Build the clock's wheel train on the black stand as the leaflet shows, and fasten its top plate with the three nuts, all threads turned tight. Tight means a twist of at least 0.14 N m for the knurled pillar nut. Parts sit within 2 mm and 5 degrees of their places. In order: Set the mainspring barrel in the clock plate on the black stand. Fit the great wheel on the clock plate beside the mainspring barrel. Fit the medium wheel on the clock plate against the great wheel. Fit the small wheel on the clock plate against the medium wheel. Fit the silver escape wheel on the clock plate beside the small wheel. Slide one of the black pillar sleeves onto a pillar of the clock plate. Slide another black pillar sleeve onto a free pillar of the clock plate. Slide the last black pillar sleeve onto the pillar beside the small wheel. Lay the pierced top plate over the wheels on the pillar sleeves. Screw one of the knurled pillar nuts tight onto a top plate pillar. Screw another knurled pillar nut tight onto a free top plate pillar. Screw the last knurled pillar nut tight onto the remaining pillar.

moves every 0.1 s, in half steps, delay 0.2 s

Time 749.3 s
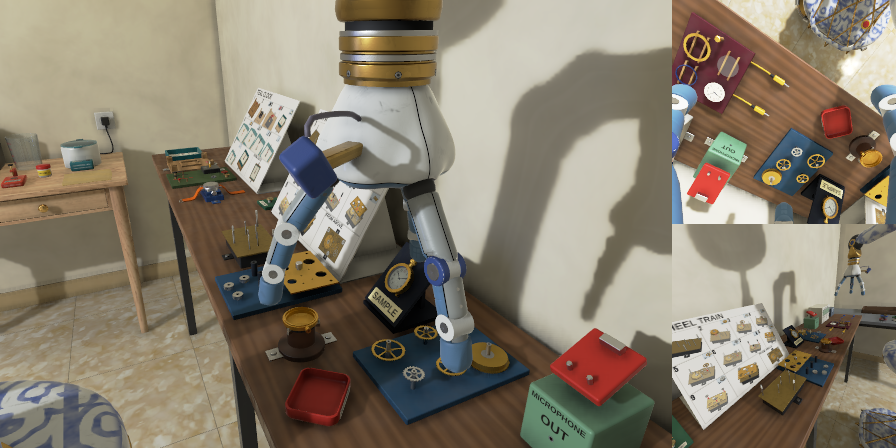C522 R510544326500600500451500587142t500418647i571541647m429541647e429473320

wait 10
R500496500t500506500i495497500m505497500
R500492500t500512500i490494500m510494500
Rt500511500i490494500m510494500
Rt500509499i491495499m509495499
Rt500506500i491495500m509495500
Rt500505500i490495500m510495500
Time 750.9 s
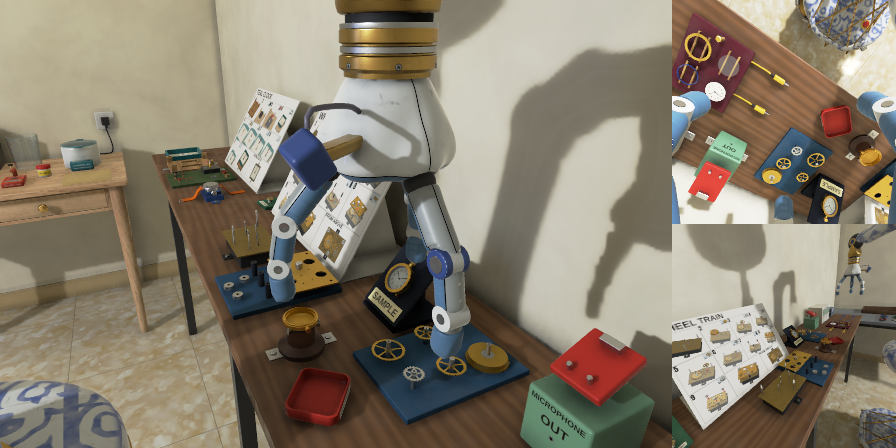C522 R510543326500600500451500587121t500431647i559534647m441534647e429473320

Rt500506500i490494500m510494500
Rt500507500i490494500m510494500 B501501500
Rt500508500i491495500m509495500 B504508498
Rt500508500i496498500m504498500 B510520496
Rt500508500i497498500m503498500 B516532494
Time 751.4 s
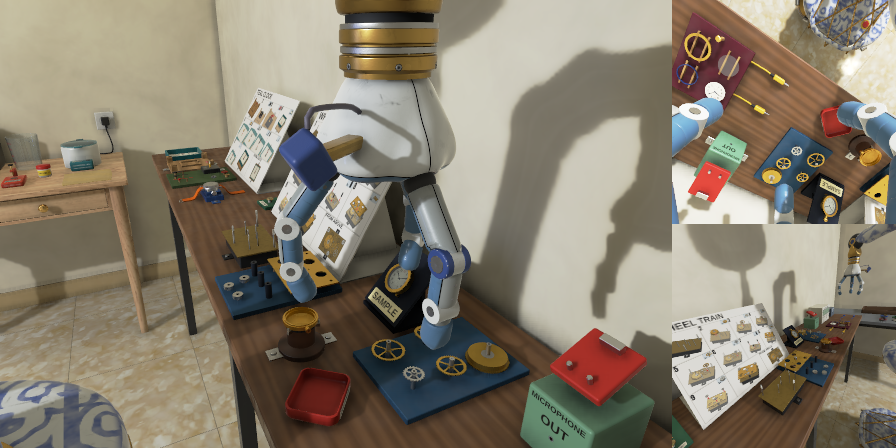C522 R510543327500600501451500587093t500441647i545526647m455526647e429473321

Rt500504500i500499500m500499500 B521541493
Rt500499500i493496499m507496499 B524548491
Rt500499500i499500500m501500500 B527553490
Rt500501500i499500500m501500500 B528555490
Rt500507500i495497500m505497500 B527553490
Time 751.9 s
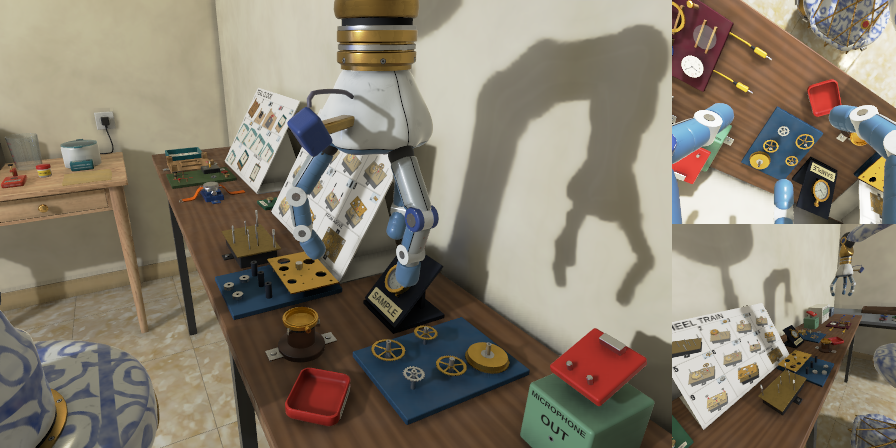C522 R509543350500600500454500589081t500446647i540523646m460523646e428473346

Rt500503500i501501500m499501500 B524548491
Rt500503500i502501500m498501500 B520541493
B515531495
B509519497
hold
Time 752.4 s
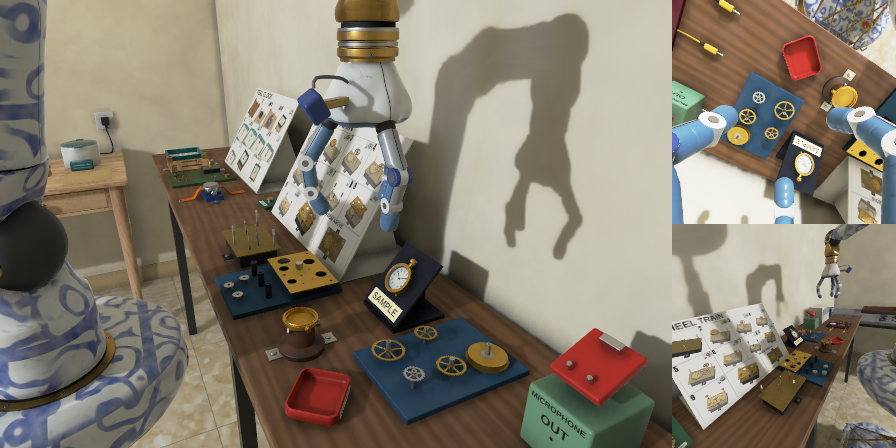C522 R510543374500600500456500590080t500451647i541524647m459524647e428473371

hold
hold
hold
hold
hold
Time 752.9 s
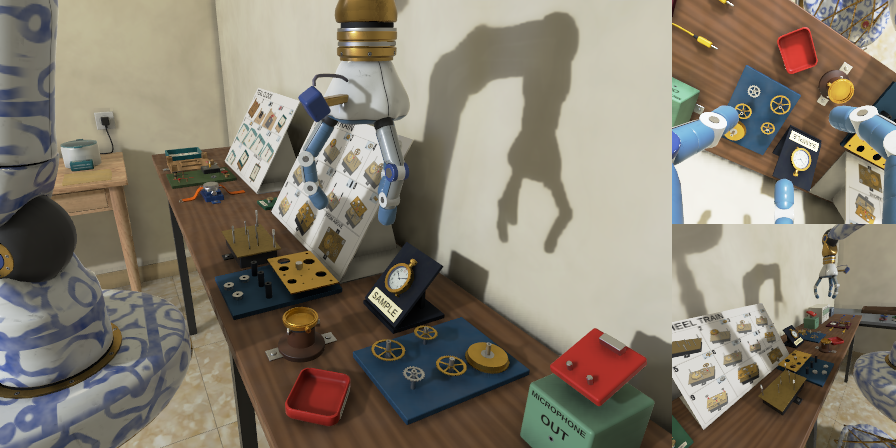C522 R510543375500600500456500590081t500451647i542524647m458524647e428473373

R502500501
R513502506500510500500
R535508511500526500500
R559518520499542502500
R569524526499550502500e570524500
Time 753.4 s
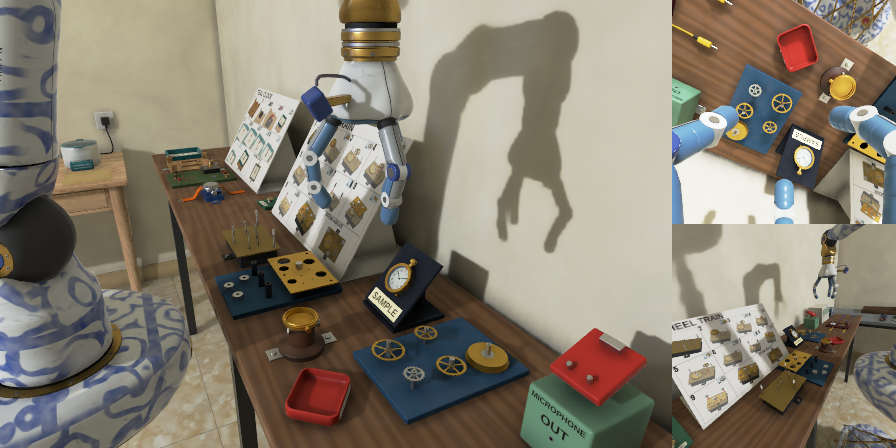C522 R513543376500600500465500594081t500451647i542524647m458524647e432474374

R562524525498548499500e562524497
R543518514500534497500e539518496
R519508508501516498500
R504500501501504498500
hold
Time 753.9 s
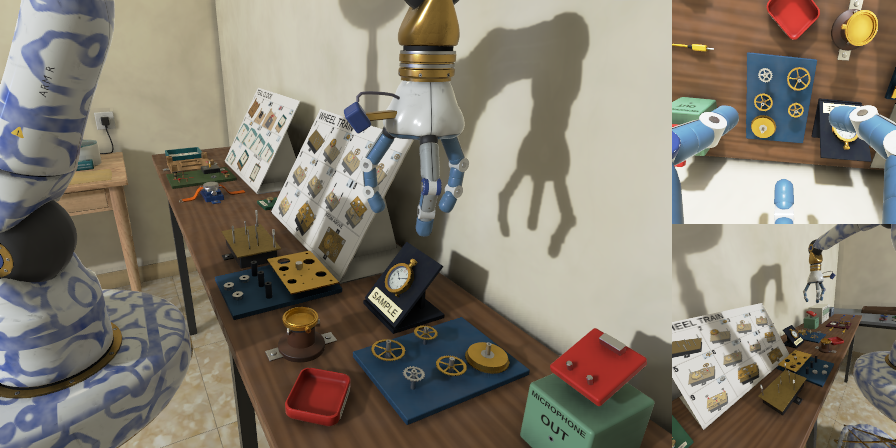C522 R526549381499600500499500600081t500451647i542524647m458524647e446479374

R500500500
hold
hold
R503504500t500504500i496498500m504498500
R507510501t500510494i491495493m509495493
R514520501t500512491i490494491m510494491
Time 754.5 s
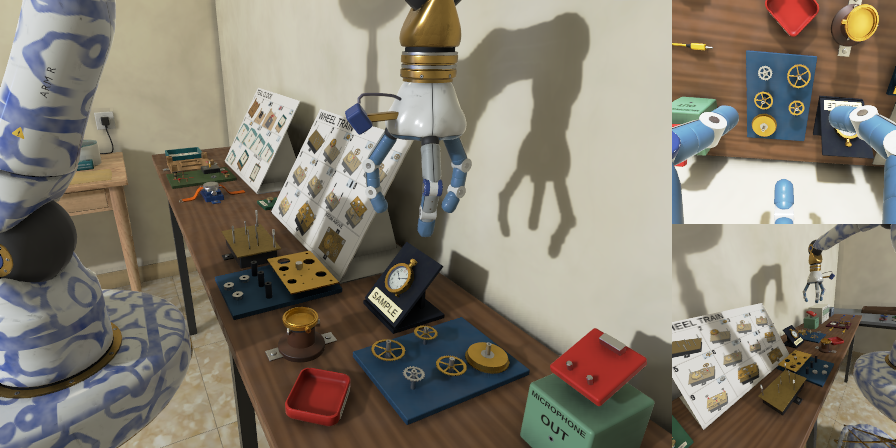C522 R527549381500600500499500600080t500452647i542524647m458524647e446479373

R523532503t500511489i490494488m510494488
R533542504500498500500t500512491i490494491m510494491
R537552505i490494494m510494494
R540558505501498498500i491495498m509495498
R542558506500498497500t500502499i491495500m509495500
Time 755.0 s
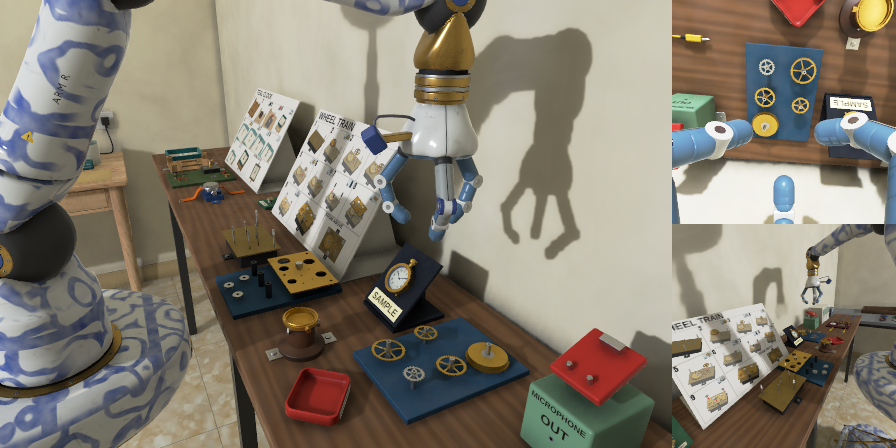C522 R532557382499600500498500600046t500469634i527515634m473515634e454484374

R543558507t500503499i496498500m504498500
R545560506500498500500t500505500i495497500m505497500
R545560506501496498500t500507500
R543560507
R542558506t500504500
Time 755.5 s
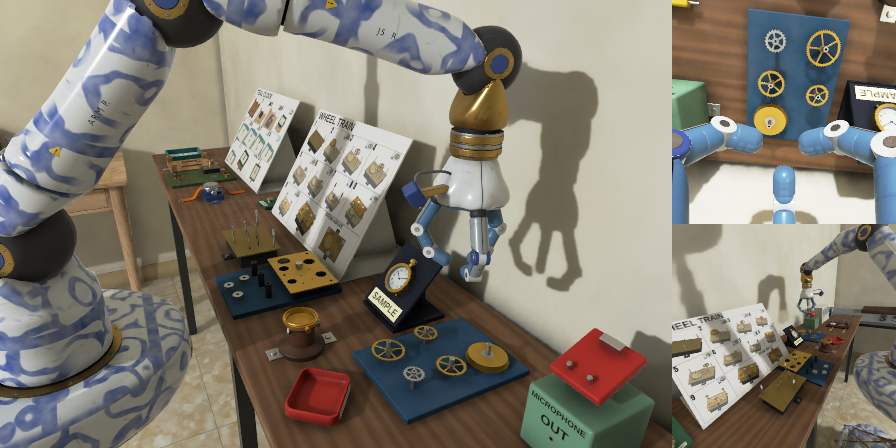C522 R544573384499600500496500600027t500476633i517510633m483510633e467494374

R542556506498498499500t500500499i498499499m502499499
R535550505t500502498i496497497m504497497
R524544502501498498500t500500499i499500499m501500499
R514538501t500502501i501501501m499501501
R509534502
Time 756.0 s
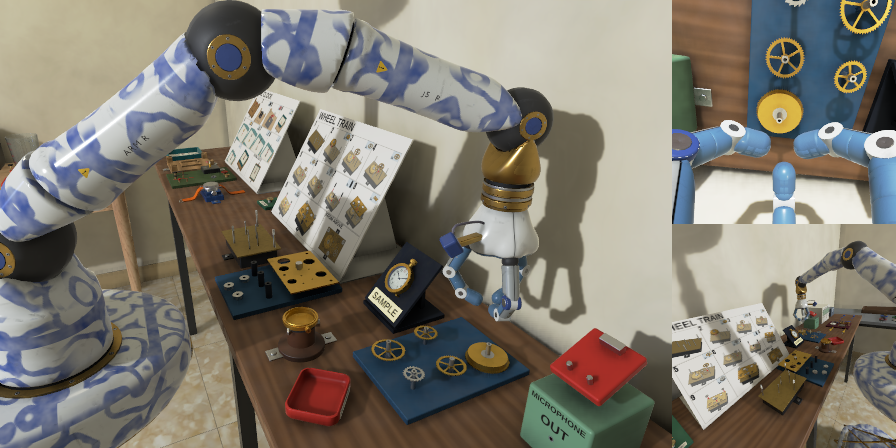C522 R555590385499600500494500600017t500481631i513507631m487507631e477506375

R504526501i502501501m498501501
R501516498
hold
R500502500
hold
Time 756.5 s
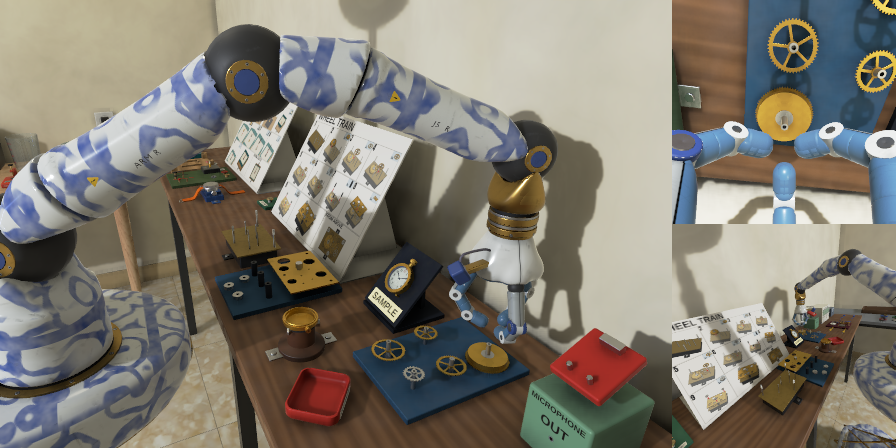C522 R556596385500600500494500600020t500482633i515509633m485509633e479509375

hold
R496510499
R493520496
R493526496
R497528497
R498526499
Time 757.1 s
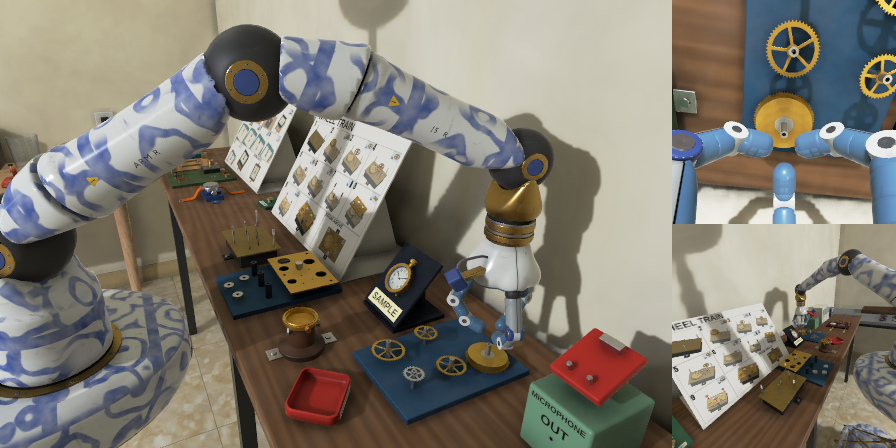C522 R555599385500600500494500600020t500482633i515509633m485509633e479509375

R500520500
R499510502
hold
R500500500
hold
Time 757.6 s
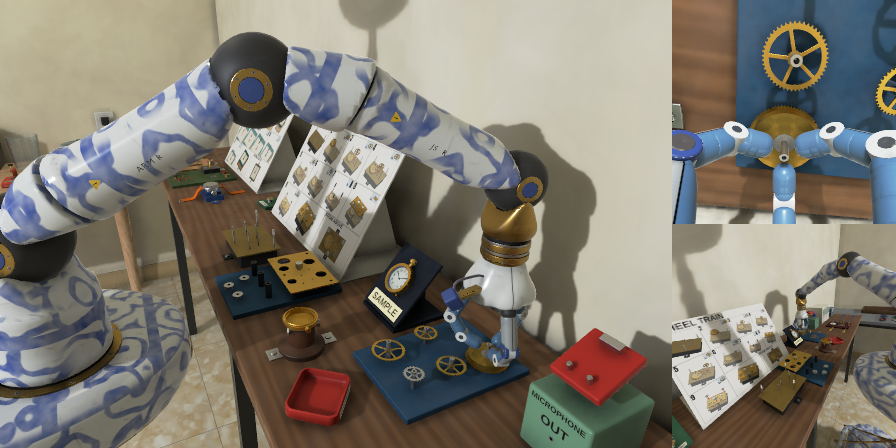C522 R555604385500600500494500600020t500482633i515509633m485509633e480511375

Rt500503500i498498500m502498500
Rt500505500i496497500m504497500
Rt500505500
Rt500505500i495498500m505498500
Rt500505500i495498500m505498500
Rt500505500i495498500m505498500
Rt500505500i496497500m504497500
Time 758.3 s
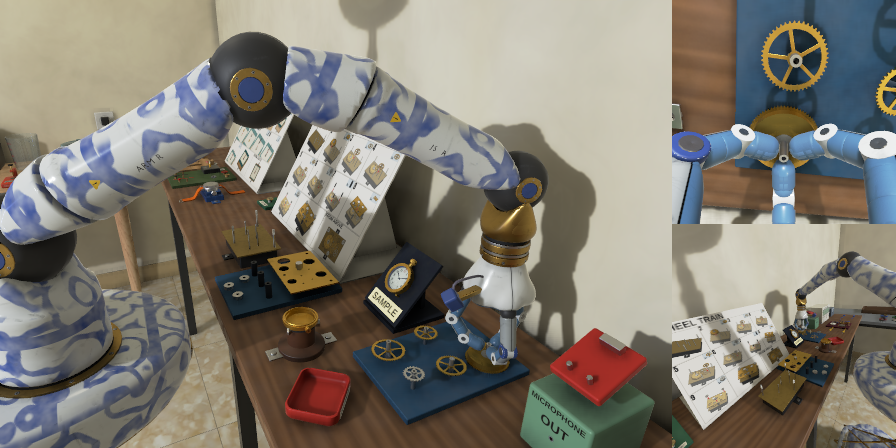C522 R555604385500600500494500600007t500489633i510506633m490506633e480511375

Rt500501499i499499499m501499499
Rt500502498i497498497m503498497
Rt500504496i494496495m506497495
hold
R500492500m505497497
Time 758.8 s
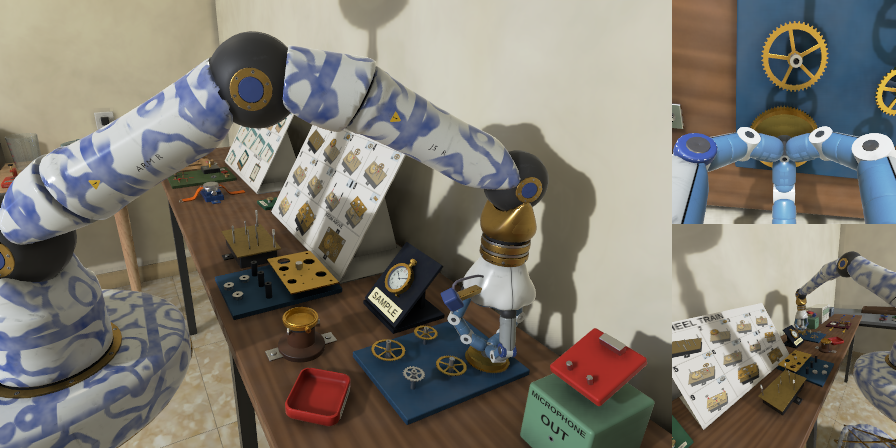C522 R555604385500600500494500600003t500491633i508505633m492505632e480511375

R500486500i496497497m503498498
R500482500t500503498i497498497m502498498
R500480500
R498478499i496497497m503498497
R498478499
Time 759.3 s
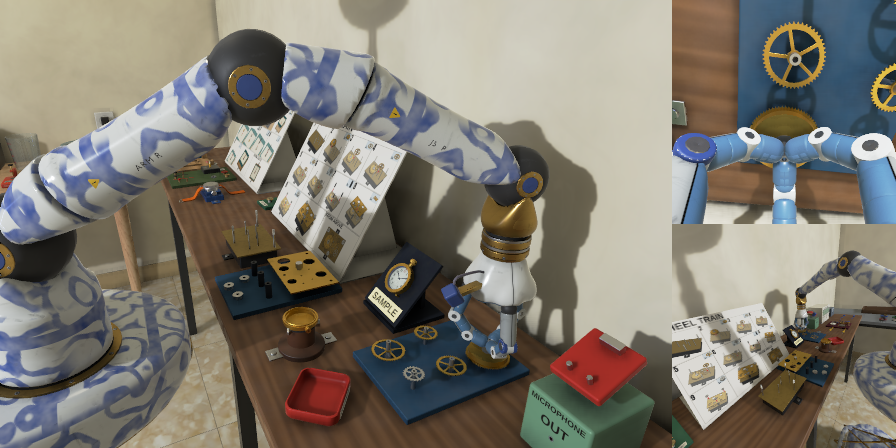C522 R555601385500600500494500600002t500491633i508505633m492505632e479510375

Ri495496497m504497497
R500496500t500504497i495496496
hold
hold
R500486500
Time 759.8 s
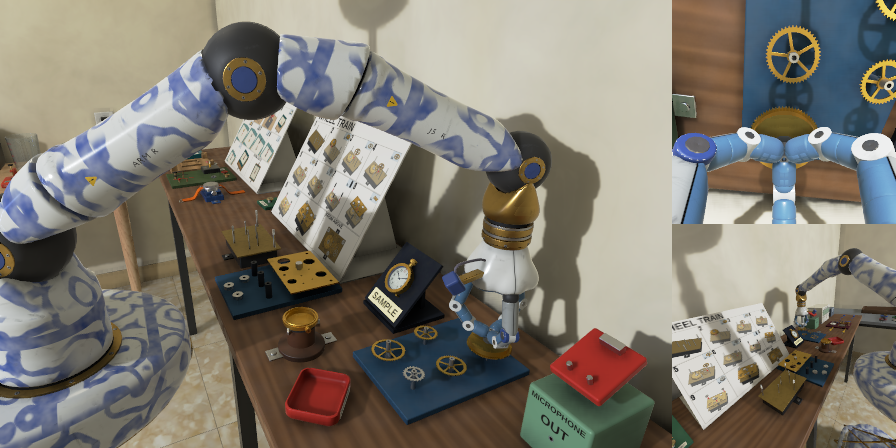C522 R555598385500600500494500600002t500491633i508505632m492505632e479509375

R500470500
R499448502
R493430502
R482424506
R468426510
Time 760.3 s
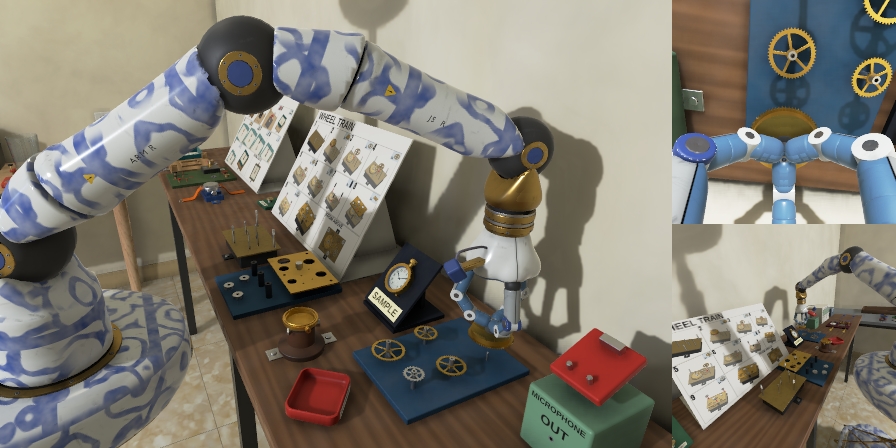C522 R555588385500600500494500600002t500491633i508505632m492504632e476505375

R449440515
R429458520
R412476526
R402488531499500502500
R400496534
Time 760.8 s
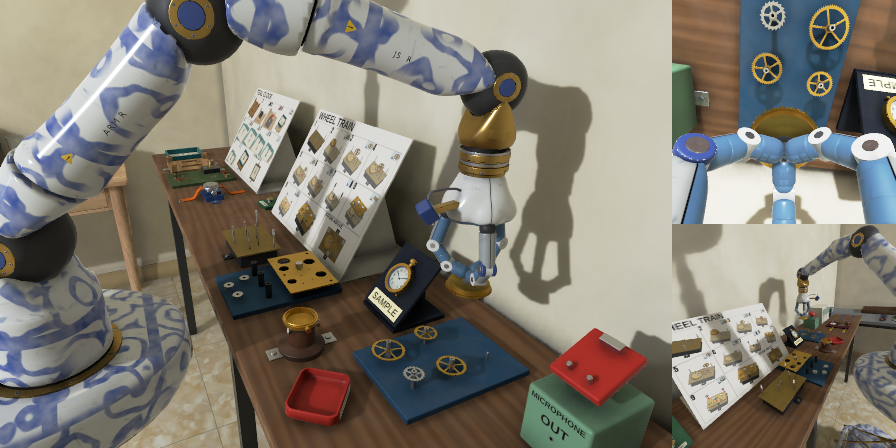C522 R542575389501600500494500600002t500491632i508505632m492504632e461489376

R401498538
R405500546
R411500558
R419500568
R426498574
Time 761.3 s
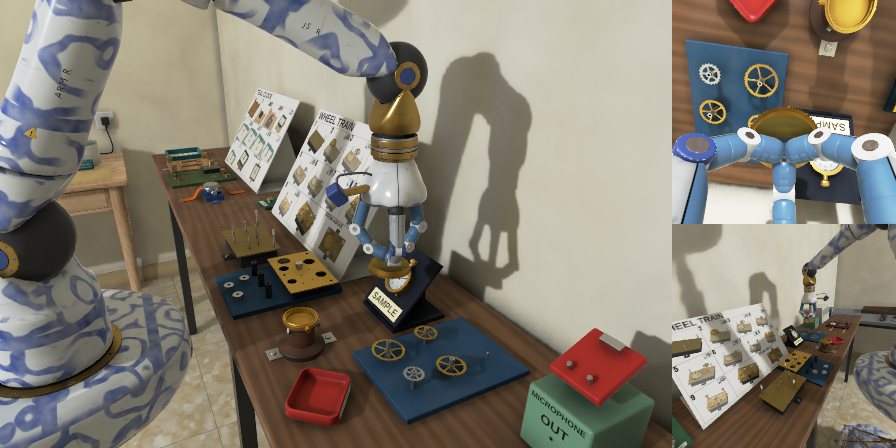C522 R513574401501600500494500600002t500491632i508505632m492504632e442477379

R434498580
R437500586
R439500587
R439500587
R440498585
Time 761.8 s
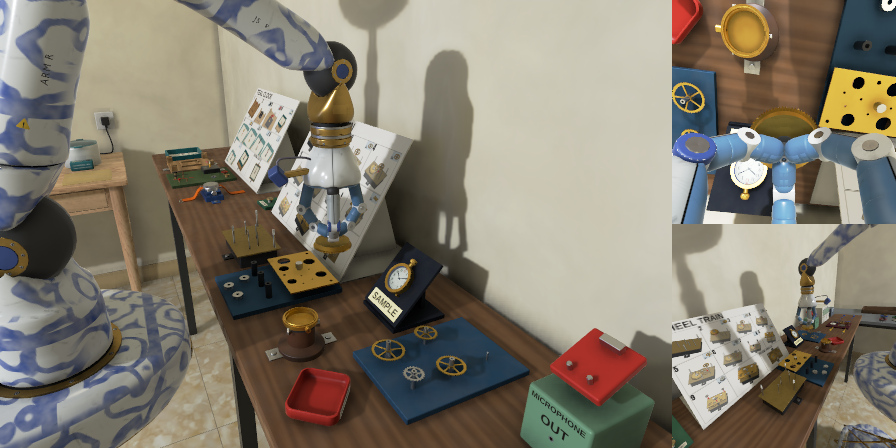C522 R494574423500600500494500600002t500491632i508505632m492504632e433475384

R440498585
R440498585
R440500585
R440500585
R440498585
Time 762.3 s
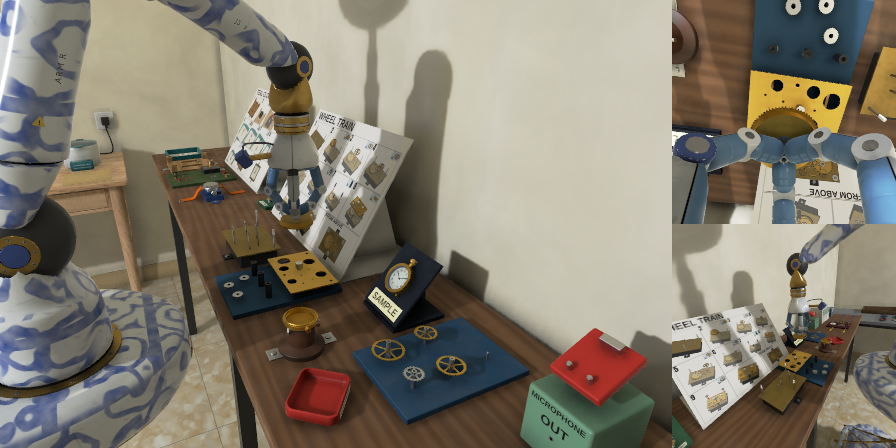C522 R479574445500600499494501600002t500491632i508505632m492504632e432475390

R439498587
R440500585
R440500585
R440500585501500498500
R444504578
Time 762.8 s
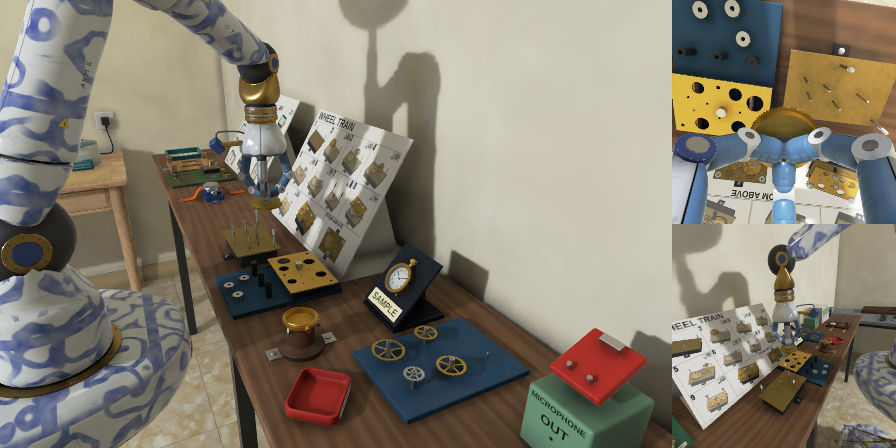C522 R462574468500600499494501600002t500491632i508505632m492504632e433479401

R451512569
R464528550
R478540533
R490538515
R496528505
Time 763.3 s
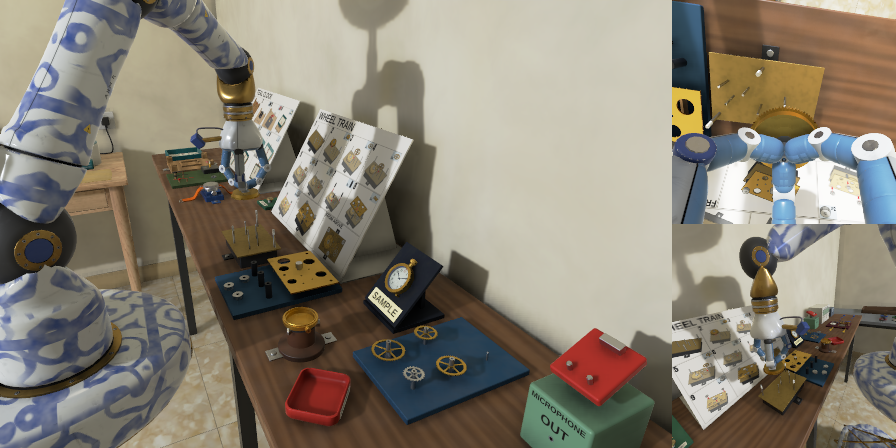C522 R449579486500600499494501600002t500491632i508505632m492504632e434485414

R500516500
hold
hold
hold
hold
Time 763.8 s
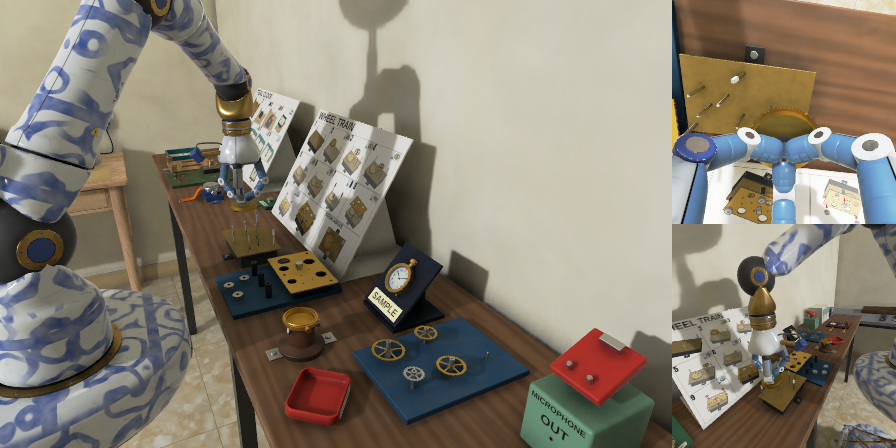C522 R448584488500600500494500600002t500491632i508505632m492504632e435486415

hold
R502498488
R504500480
R504508480
R501516486
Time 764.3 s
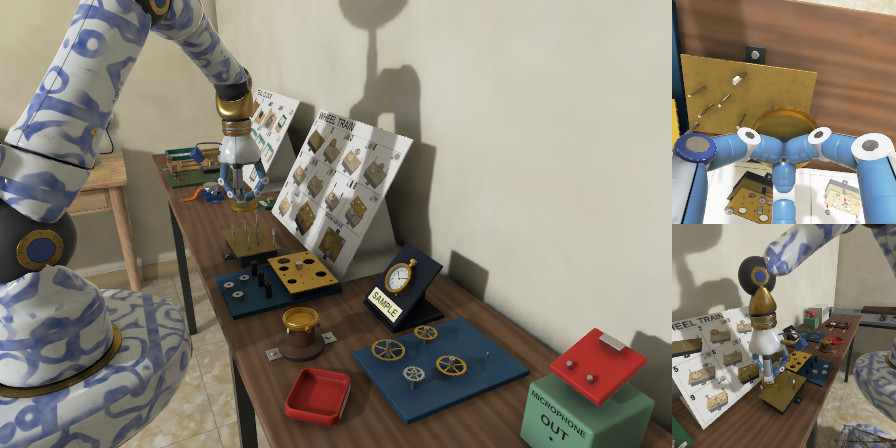C522 R449584486500600500494500600002t500491632i508505632m492504632e435485414

R501520493
R501520496
R501512498
hold
hold
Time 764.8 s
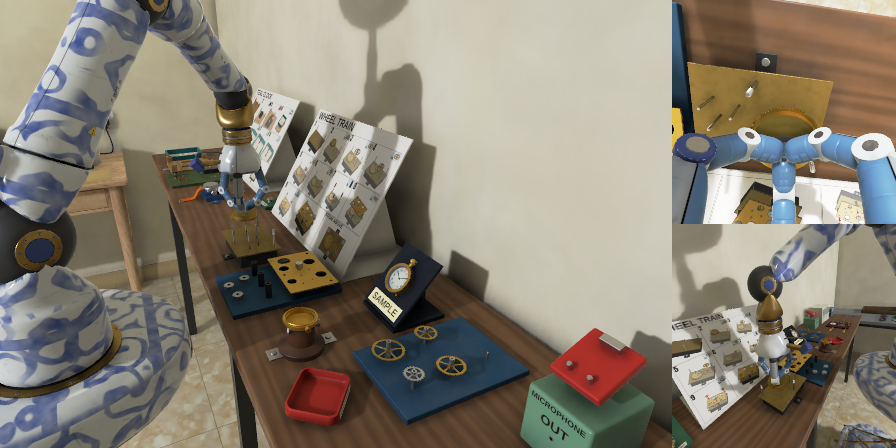C522 R449589483500600500494500600002t500491632i508505632m492504632e435486414

hold
R499500502
R497504500
R498506499
R501508498
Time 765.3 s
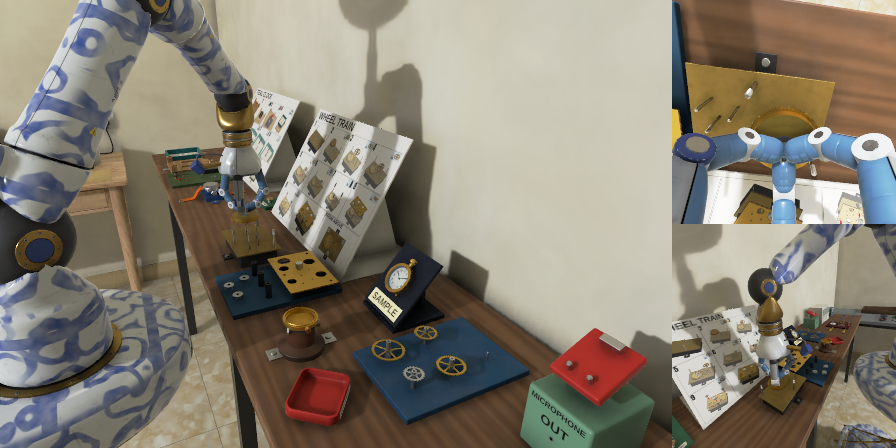C522 R449589484500600500494500600002t500491632i508505632m492504632e435486414

R501508498
R500504500
hold
hold
hold
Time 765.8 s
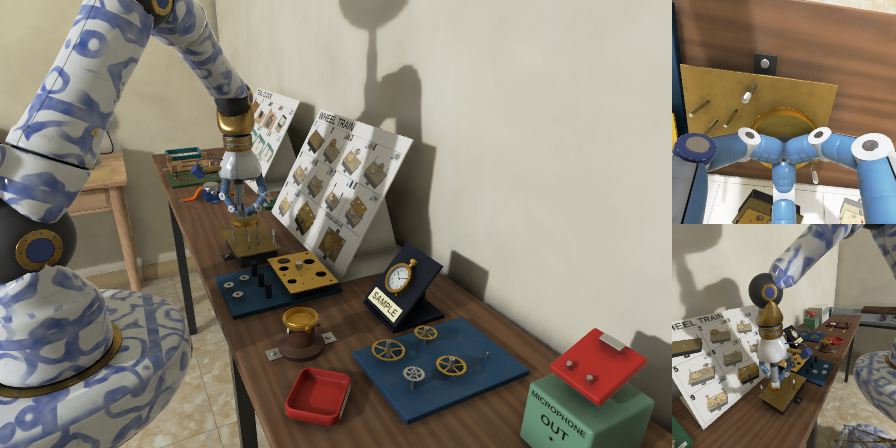C522 R449591483500600500494500600002t500491632i508505632m492504632e436486415

hold
R500506500
R500514500
R500518500i496496497m504498497
R500520500
R500520500
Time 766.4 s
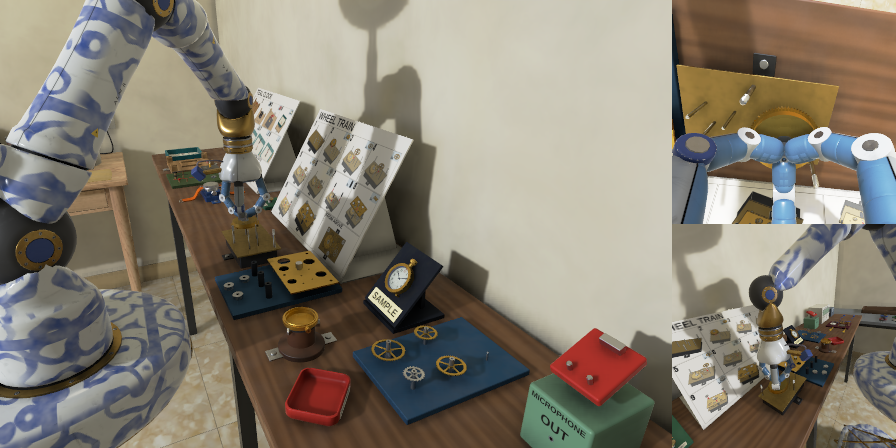C522 R449594483500600500494500600002t500491632i508505632m492505632e436487416

R500518500
R500514500
R500510500
hold
hold
